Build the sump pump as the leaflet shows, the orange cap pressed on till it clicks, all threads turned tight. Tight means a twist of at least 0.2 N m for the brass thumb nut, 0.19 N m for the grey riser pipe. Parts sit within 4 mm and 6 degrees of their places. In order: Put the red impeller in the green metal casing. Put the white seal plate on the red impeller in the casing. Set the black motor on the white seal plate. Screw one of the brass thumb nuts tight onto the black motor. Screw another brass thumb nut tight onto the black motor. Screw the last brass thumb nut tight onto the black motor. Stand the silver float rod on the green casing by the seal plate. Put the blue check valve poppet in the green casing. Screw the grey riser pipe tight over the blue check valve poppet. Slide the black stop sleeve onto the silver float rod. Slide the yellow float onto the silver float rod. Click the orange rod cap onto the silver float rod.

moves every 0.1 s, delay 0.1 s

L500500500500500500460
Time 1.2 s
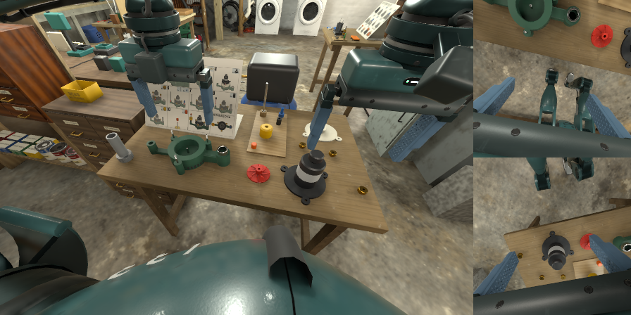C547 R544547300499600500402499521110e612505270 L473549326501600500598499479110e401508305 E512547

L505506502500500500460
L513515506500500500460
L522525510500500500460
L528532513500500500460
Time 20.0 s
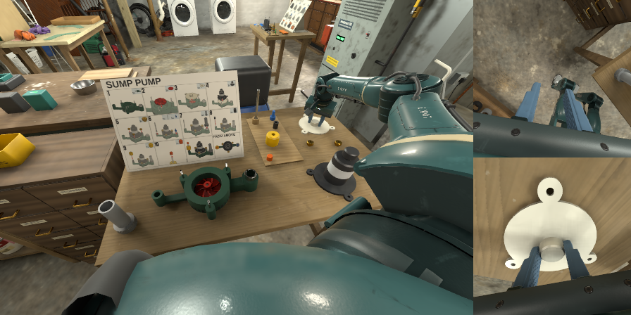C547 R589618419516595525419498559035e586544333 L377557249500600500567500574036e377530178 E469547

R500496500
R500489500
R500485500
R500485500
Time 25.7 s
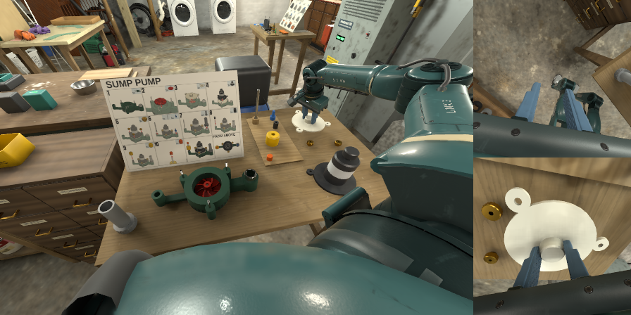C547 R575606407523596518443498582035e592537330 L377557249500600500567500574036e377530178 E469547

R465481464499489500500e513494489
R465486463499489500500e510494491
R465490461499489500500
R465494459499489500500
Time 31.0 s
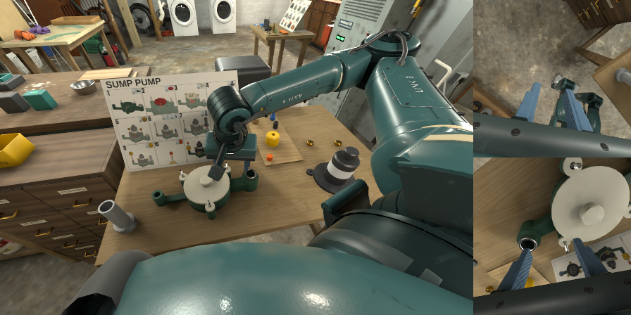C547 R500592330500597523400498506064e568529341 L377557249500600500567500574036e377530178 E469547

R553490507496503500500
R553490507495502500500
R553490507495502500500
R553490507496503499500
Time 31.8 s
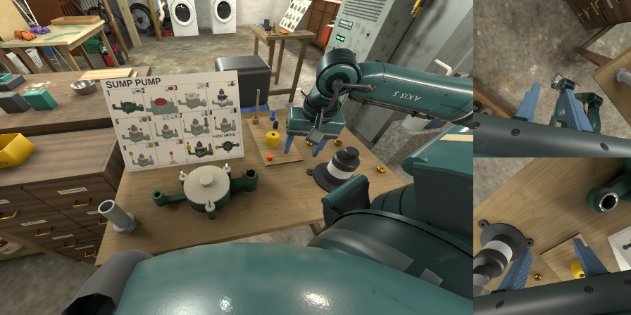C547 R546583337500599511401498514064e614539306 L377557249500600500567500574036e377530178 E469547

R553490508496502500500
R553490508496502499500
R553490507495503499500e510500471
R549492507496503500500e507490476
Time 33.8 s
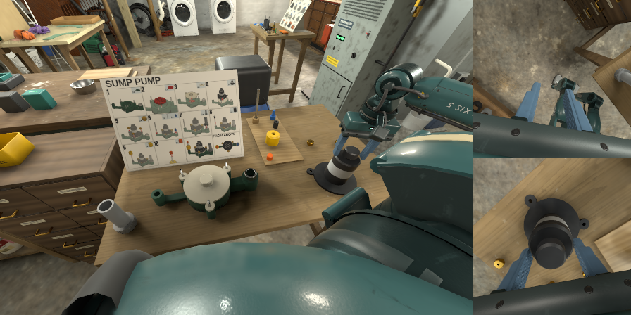C547 R583593343500600501402500521064e624540279 L377557249500600500567500574036e377530178 E469547

R500499500500500500460
R500500500500500500460
R500500500500500500460
R500500500500500500460
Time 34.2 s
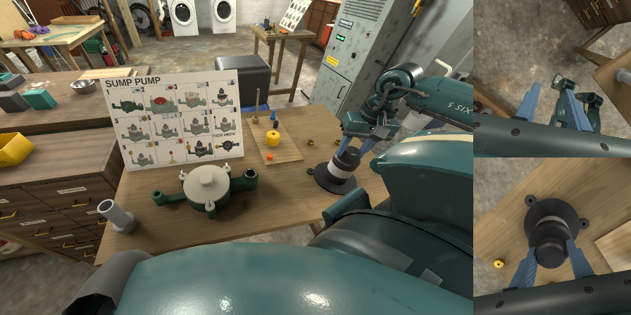C547 R583593343500600501402500521040e624540279 L377557249500600500567500574036e377530178 E469547

R499500500500500501490
R499499500500500500490
R499493500500500500490
R499486500e499504502
R499481501
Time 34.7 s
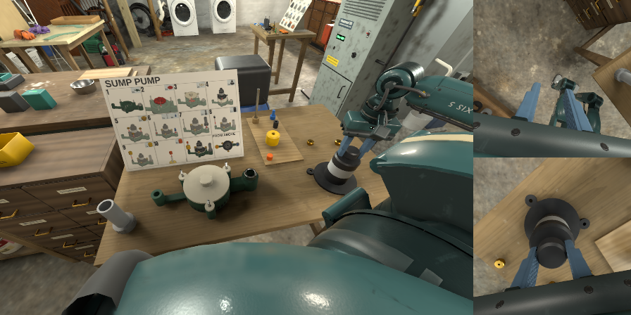C547 R583592342500600500402500521040e623539278 L377556249500600500567500574036e377530178 E469547

R499482500
R499484499
hold
hold
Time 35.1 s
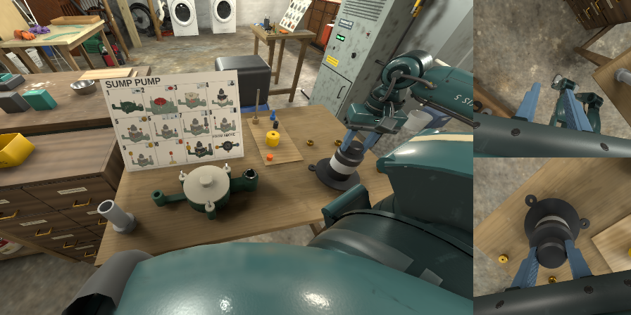C547 R583587342500600501402500521040e623541279 L377557249500600500567500574036e377530178 E469547

hold
R492485499
R482474498
R470466497
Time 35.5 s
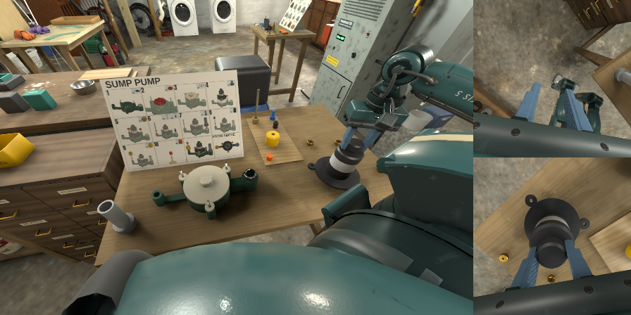C547 R581584342500600500402500521040e623541280 L377557249500600500567500574036e377530178 E469547

R463463495
R457465494
R454472493
R451480493
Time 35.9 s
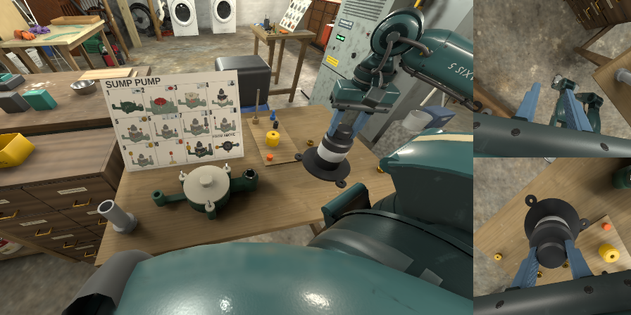C547 R565570340500600500402500521040e620539292 L377557249500600500567500574036e377530178 E469547

R449486493500499500500
R448491492
R446494492
R447496492e467490540
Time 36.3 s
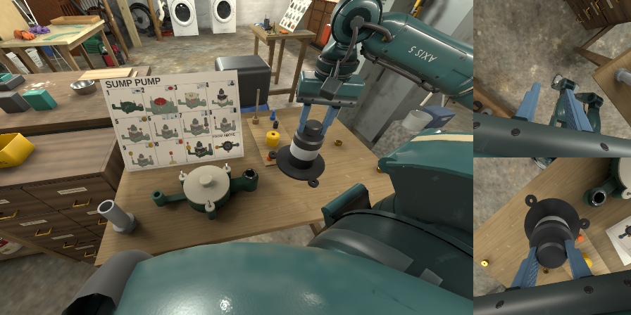C547 R543566336500600500402500520040e611536310 L377557249500600500567500574036e377530178 E469547

R447496493
R447495493
R447496492
R448496492500499501500
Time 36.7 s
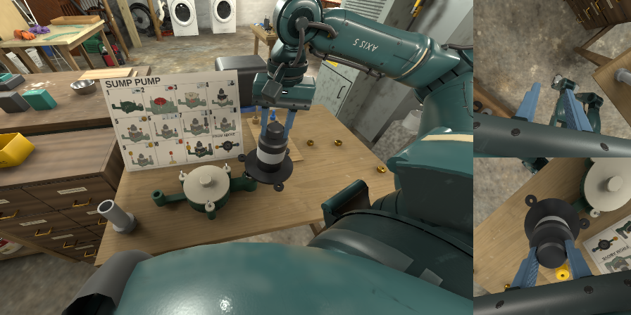C547 R520566333500600500402500520040e594532327 L377557249500600500567500574036e377530178 E469547

R447495492
R447495493e448491522
R447495493e447489517
R449496493e448490512
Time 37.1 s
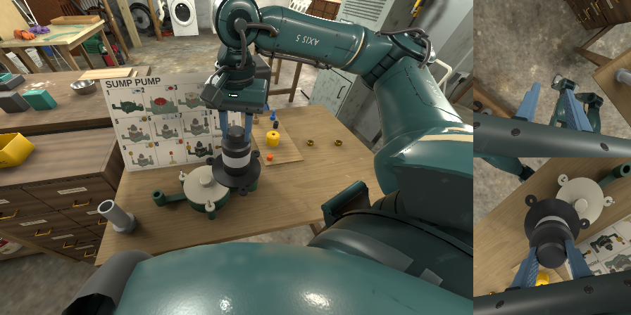C547 R497566330500600499402500519040e573529339 L377557249500600500567500574036e377530178 E469547

R453496493e452493508
R465501495e465497504
R479506497e480501502
R492504499e492502501
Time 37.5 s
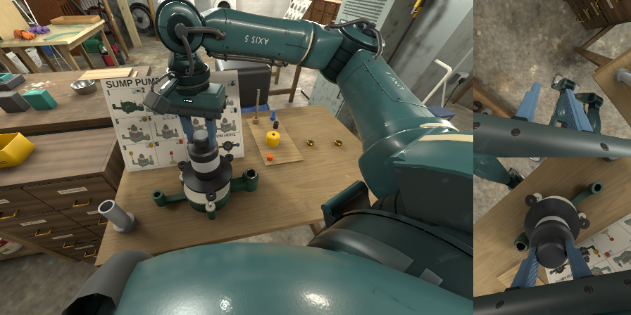C547 R479568327500600499402500519040e553526343 L377557249500600500567500574036e378530178 E469547

R498498500e498499500
Re501499500
hold
hold
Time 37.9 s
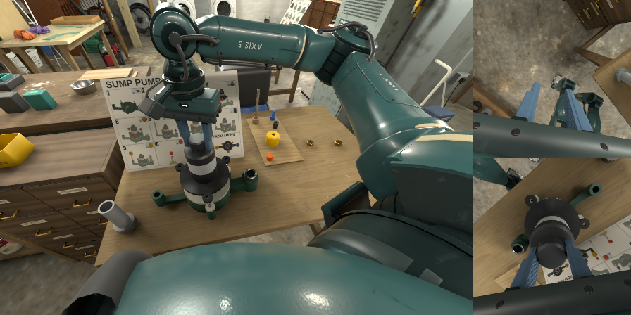C547 R478569327500600499402500519040e550528343 L377557249500600500567500574036e378530178 E469547

R500499500500499500500
R500502499
R501503499
R501503500
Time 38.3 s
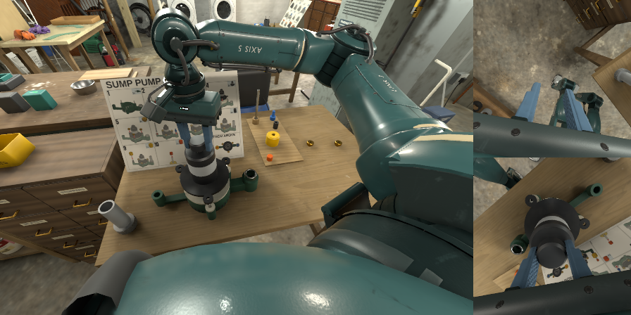C547 R478571327499600499402500518040e550528343 L377558249500600500567500574036e378530178 E469547

R500504500
R500506499
R500508499
R500509499
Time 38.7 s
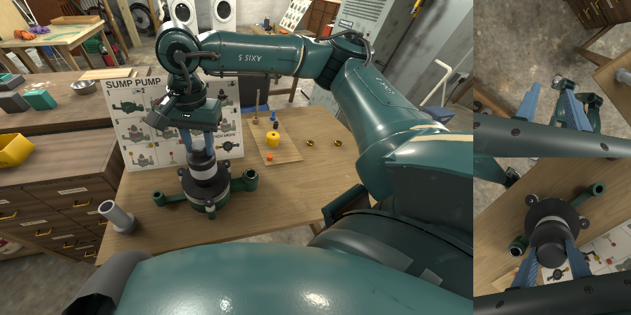C547 R478575327500600499402500518040e551530343 L377558249500600500567500574036e378530178 E469547

R500507499e500502500
R500503499e501500500
R500499500e501499500
Re501498500
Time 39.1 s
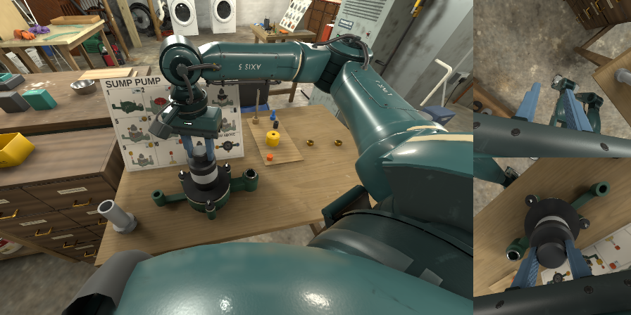C547 R478579327500600499402500518040e551532343 L377557249500600500567500574036e377530178 E469547

hold
hold
R500500499500500500514
hold
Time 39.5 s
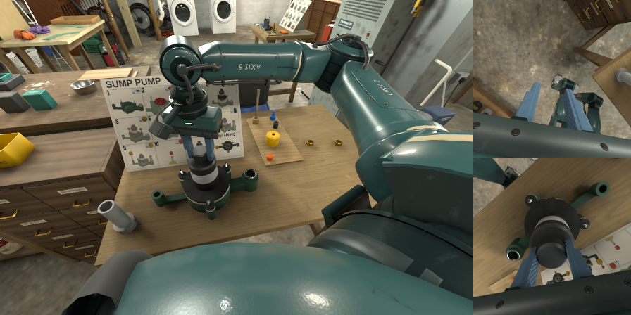C547 R478579327499600499402500518040e551532343 L377557249500600500567500574036e377530178 E469547

hold
hold
R501494500
R501479500
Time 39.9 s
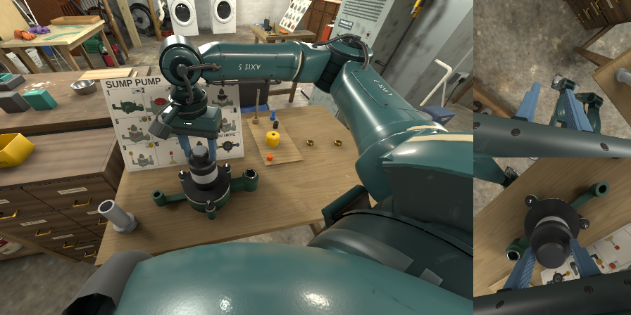C547 R478578327500600499402500518054e551532343 L377557249500600500567500574036e377530178 E469547

R508474505500500500494
R521482512
R534496520
R542507524
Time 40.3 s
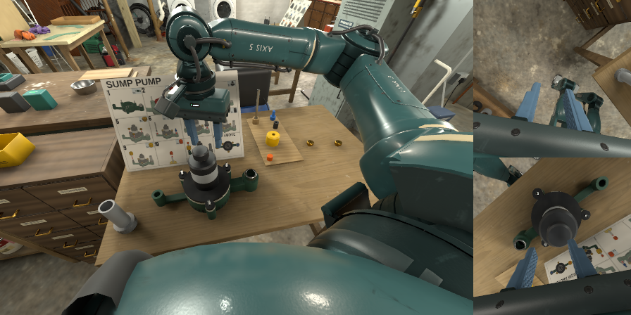C547 R484570330499600500402499518048e555529343 L377557249500600500567500574036e378530178 E469547

R545514526
R545516527e548507485
R546516527500501500500
R547515527
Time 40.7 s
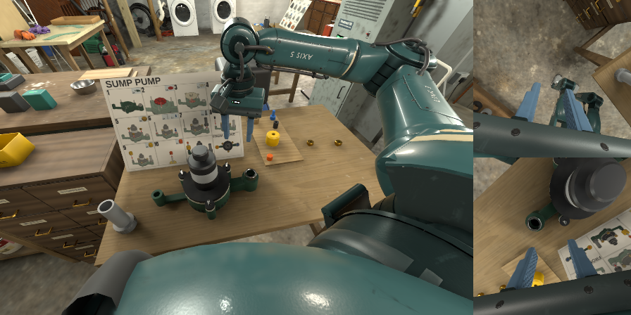C547 R503576342499600500402499518048e575532338 L377557249500600500567500574036e377530178 E469547

R546516527
R546516527
R545515526
R546515527
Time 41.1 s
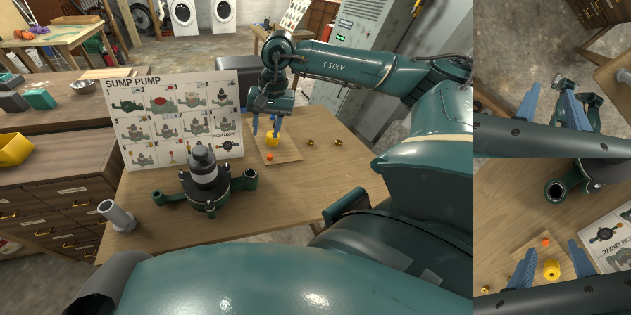C547 R523582354499600500402499519048e592536329 L377557249500600500567500574036e377530178 E469547

R546516527
R546516527500501500500
R546516527
R546515527
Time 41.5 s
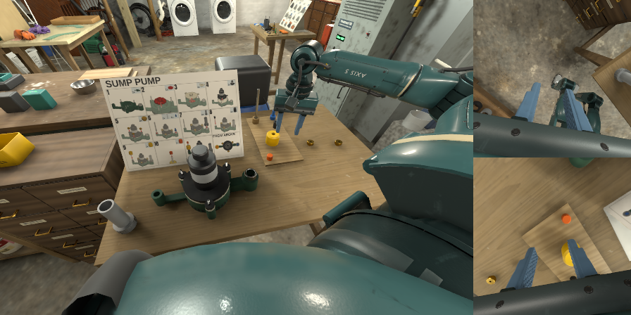C547 R543589366498600499402499520048e602538321 L377557249500600500567500574036e377530178 E469547

R546515527500500499500
R546516527
R544518526
R541521524500501500500
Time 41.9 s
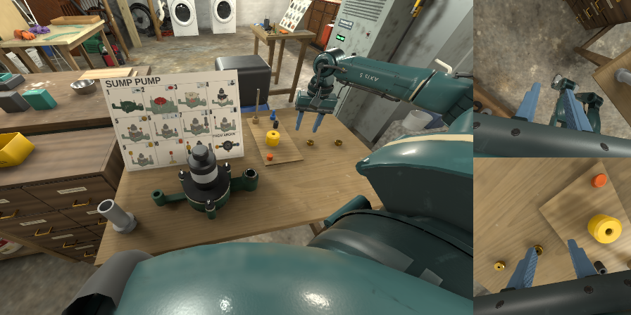C547 R563596378499600499402499520048e606539317 L377557249500600500567500574036e377530178 E469547

R531524518
R516526510e498501503
R505521503e499499502
R501509501
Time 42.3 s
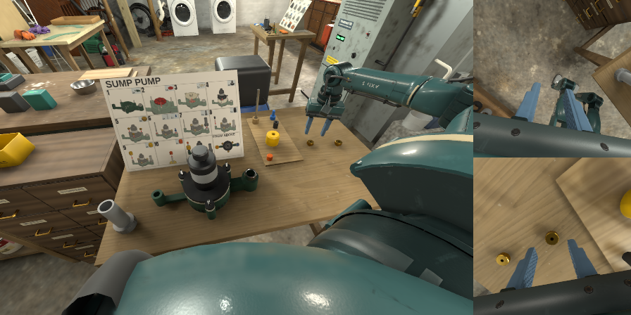C547 R574607384499600499402499521048e606540317 L377557249500600500567500574036e377530178 E469547

hold
hold
R499513500501500500500
R499525500
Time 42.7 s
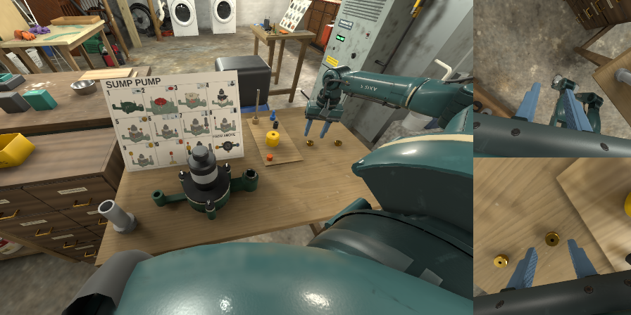C547 R574609385499600500402499521048e605540317 L377557249500600500567500574036e377530178 E469547

R499524500
R499516500
R500508499
hold
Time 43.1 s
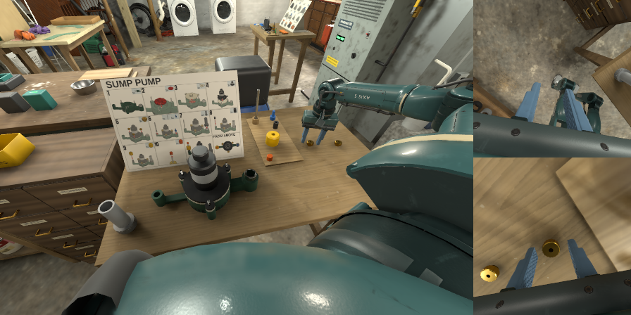C547 R574618385499600500402499521048e604542319 L377557249500600500567500574036e377530178 E469547

hold
R500500500500500500460
R500500500500500500460
R500500500500500500460
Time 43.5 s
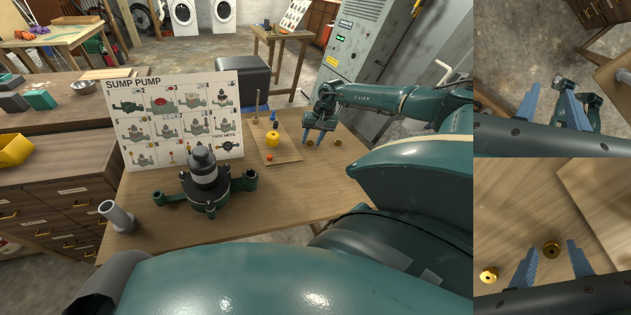C547 R574618384499600500402499521040e604542319 L377557249500600500567500574036e377530178 E469547

R500500500500500500465
hold
hold
R500498500
R500492500
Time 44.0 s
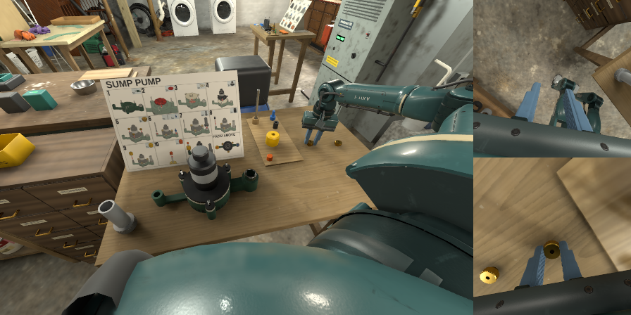C547 R574618384499600500402499521023e604542319 L377557249500600500567500574036e377530178 E469547

R500486501
R499485500
R499487500
R500492500
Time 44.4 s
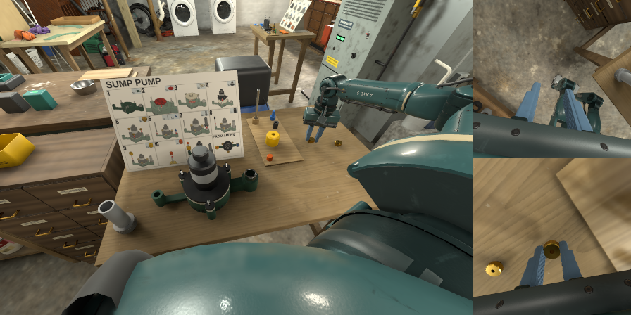C547 R574614384499600500402499521023e605541318 L377557249500600500567500574036e377530178 E469547

hold
hold
hold
R491493493500499500500
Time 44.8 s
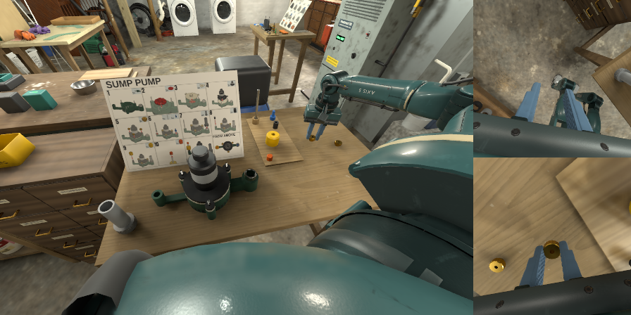C547 R574612384499600500402499521023e605541318 L377557249500600500567500574036e377530178 E469547

R480487484500497500500
R472482475500496500500
R467480469500495500500
R466482466500495500500
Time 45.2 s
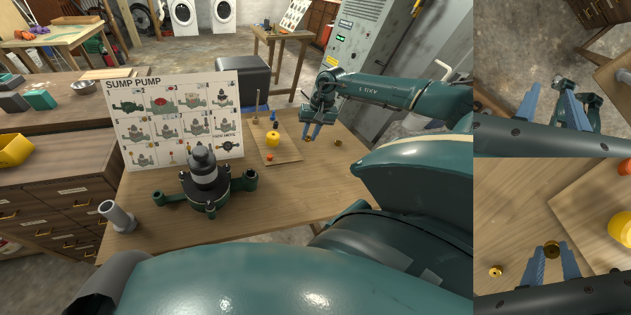C547 R565606376499600500401499516023e607540315 L377557249500600500567500574036e377530178 E469547

R465485464499495501500
R466488461499495501500
R467490460499495500500
R467492459499495500500
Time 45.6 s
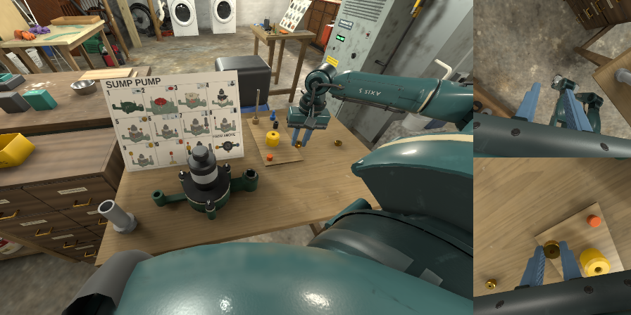C547 R550600360499600501400499509023e609539313 L377557249500600500567500574036e377530178 E469547

R466494459499494500500
R466494460499494500500
R464493461500495501500
R462493464500495501500e482499522
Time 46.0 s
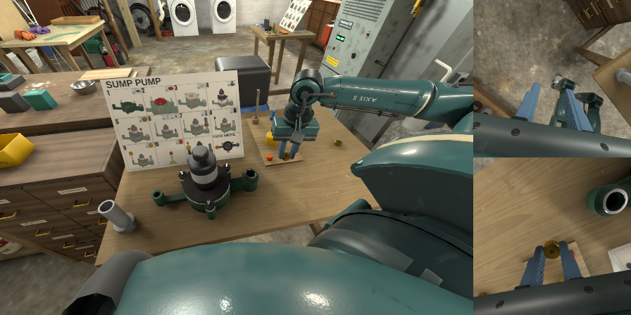C547 R536597343499600500400499500023e607539315 L377557249500600500567500574036e377530178 E469547

R460494466499495500500e474498528
R458493468499494500500
R457493469500494500500
R456493472500495501500
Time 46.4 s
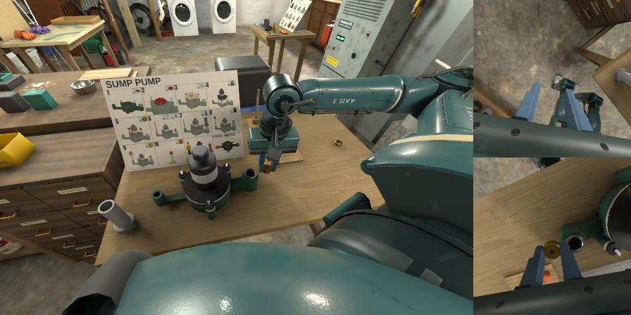C547 R519594328499600500400499492023e596539326 L377557249500600500567500574036e377530178 E469547

R454493474500495501500
R453493475500495500500e443496526 Le500500500
R453494476500495500500e441494523
R455494477500495501500
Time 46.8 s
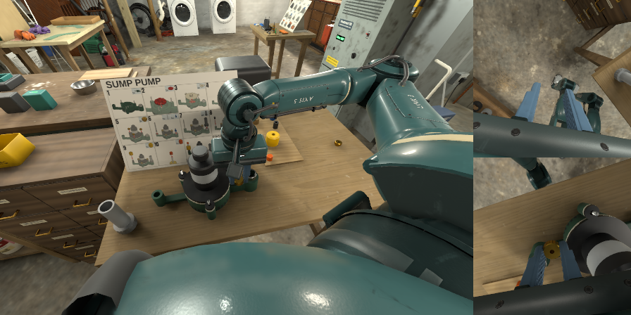C547 R499591316500600500401500485023e574539339 L377557249500600500567500574036e377530178 E469547

R458495478500495501500
R469501484499496501500
R480507490499497500500
R491507496500498500500
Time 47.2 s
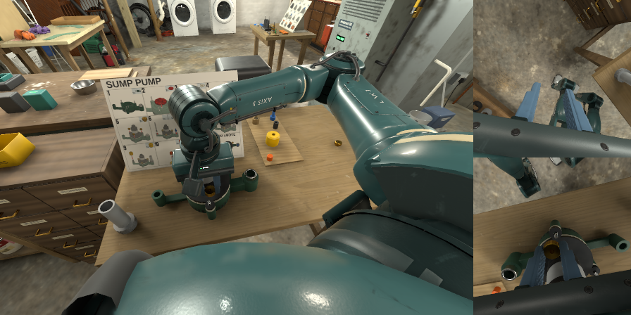C547 R483590308499600499402499479023e551538344 L377557249500600500567500574036e378530178 E469547

hold
hold
hold
hold
